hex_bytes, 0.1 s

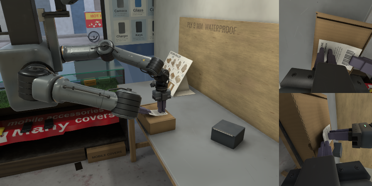R 30 546 1069, 86 40 30, 38 -91 13, 0. L 110 553 1096, 1 100 -3, -94 0 -34, 12. Base. Camera 637, -1 37 93, 100 3 0

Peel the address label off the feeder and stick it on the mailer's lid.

800800800800800800D8F800800800800800800DD4800800800
